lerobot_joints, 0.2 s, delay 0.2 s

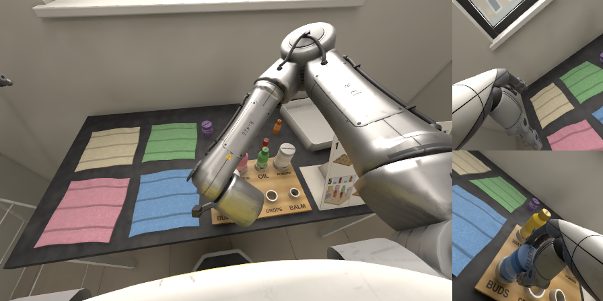R joints 93 23 -98 140 -131 98 -41, 350 -33 119, 0 0 -100, 100 -1 0, 48, tips 13 16 134, 26 81 135, 7 81 136, -11 46 60. L joints 20 86 18 128 85 -94 42, 498 456 427, 0 0 -100, -100 0 0, 104, tips 9 10 133, 25 -112 135, 7 -113 135, -11 -113 131. Torso joints 739. Base. Head -8 52. Camera 129 -8 631, 61 -9 -79, -14 -99 0
{"right_j1.pos": 93.2, "right_j2.pos": 23.3, "right_j3.pos": -98.0, "right_j4.pos": 139.6, "right_j5.pos": -130.9, "right_j6.pos": 98.1, "right_j7.pos": -40.6, "right_grip.pos": 47, "right_thumb_x.pos": 13.0, "right_thumb_y.pos": 16.5, "right_thumb_z.pos": 133.9, "right_index_x.pos": 26.3, "right_index_y.pos": 81.2, "right_index_z.pos": 135.3, "right_middle_x.pos": 6.6, "right_middle_y.pos": 80.9, "right_middle_z.pos": 135.6, "right_ring_x.pos": -10.7, "right_ring_y.pos": 46.2, "right_ring_z.pos": 60.1, "left_j1.pos": 20.1, "left_j2.pos": 86.1, "left_j3.pos": 17.9, "left_j4.pos": 127.7, "left_j5.pos": 85.0, "left_j6.pos": -94.0, "left_j7.pos": 41.6, "left_grip.pos": 100, "left_thumb_x.pos": 8.8, "left_thumb_y.pos": 9.9, "left_thumb_z.pos": 133.1, "left_index_x.pos": 24.9, "left_index_y.pos": -112.5, "left_index_z.pos": 134.8, "left_middle_x.pos": 6.5, "left_middle_y.pos": -112.6, "left_middle_z.pos": 135.3, "left_ring_x.pos": -11.3, "left_ring_y.pos": -113.3, "left_ring_z.pos": 131.3, "t1.pos": 739.3, "forward.pos": 0.0, "left.pos": 0.0, "turn_left.pos": 0.0, "pan.pos": -7.9, "tilt.pos": 52.0}

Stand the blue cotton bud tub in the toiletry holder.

{"right_j1.pos": 92.2, "right_j2.pos": 22.7, "right_j3.pos": -99.2, "right_j4.pos": 138.9, "right_j5.pos": -132.5, "right_j6.pos": 98.1, "right_j7.pos": -40.4, "right_grip.pos": 32, "right_thumb_x.pos": 15.0, "right_thumb_y.pos": 39.4, "right_thumb_z.pos": 130.0, "right_index_x.pos": 25.0, "right_index_y.pos": 69.7, "right_index_z.pos": 133.3, "right_middle_x.pos": 6.2, "right_middle_y.pos": 69.9, "right_middle_z.pos": 133.0, "right_ring_x.pos": -10.6, "right_ring_y.pos": 45.4, "right_ring_z.pos": 60.7, "left_j1.pos": 20.1, "left_j2.pos": 86.1, "left_j3.pos": 17.9, "left_j4.pos": 127.7, "left_j5.pos": 85.0, "left_j6.pos": -94.0, "left_j7.pos": 41.6, "left_grip.pos": 100, "left_thumb_x.pos": 8.8, "left_thumb_y.pos": 9.9, "left_thumb_z.pos": 133.1, "left_index_x.pos": 24.9, "left_index_y.pos": -112.5, "left_index_z.pos": 134.8, "left_middle_x.pos": 6.5, "left_middle_y.pos": -112.6, "left_middle_z.pos": 135.3, "left_ring_x.pos": -11.3, "left_ring_y.pos": -113.3, "left_ring_z.pos": 131.3, "t1.pos": 739.3, "forward.pos": 0.0, "left.pos": 0.0, "turn_left.pos": 0.0, "pan.pos": -7.9, "tilt.pos": 52.0}
